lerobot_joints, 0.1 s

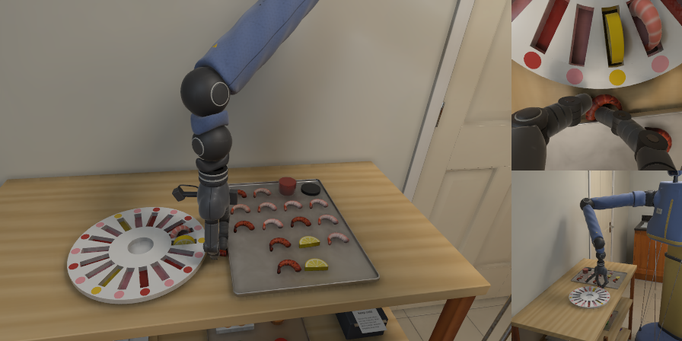R joints 88 28 -123 102 -57 -9 -131, 679 -124 23, 0 0 -100, 41 -91 -1, 62, tips 0 -17 177, 15 126 155, -15 9 177. Torso joints 934. Base. Camera 343 381 567, 37 -79 -49, -89 -45 3
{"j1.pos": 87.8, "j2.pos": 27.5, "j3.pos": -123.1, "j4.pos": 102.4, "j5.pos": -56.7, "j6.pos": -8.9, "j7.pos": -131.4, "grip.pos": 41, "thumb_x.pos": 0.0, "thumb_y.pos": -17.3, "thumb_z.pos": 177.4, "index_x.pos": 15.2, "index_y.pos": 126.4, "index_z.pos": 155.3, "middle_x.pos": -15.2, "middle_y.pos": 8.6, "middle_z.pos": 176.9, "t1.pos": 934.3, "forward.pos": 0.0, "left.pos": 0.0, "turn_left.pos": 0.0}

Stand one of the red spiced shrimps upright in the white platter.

{"j1.pos": 87.6, "j2.pos": 26.8, "j3.pos": -122.9, "j4.pos": 102.4, "j5.pos": -57.2, "j6.pos": -9.3, "j7.pos": -130.0, "grip.pos": 31, "thumb_x.pos": 0.0, "thumb_y.pos": -14.5, "thumb_z.pos": 176.6, "index_x.pos": 15.2, "index_y.pos": 126.7, "index_z.pos": 155.6, "middle_x.pos": -15.2, "middle_y.pos": 5.5, "middle_z.pos": 175.6, "t1.pos": 934.2, "forward.pos": 0.0, "left.pos": 0.1, "turn_left.pos": 0.0}
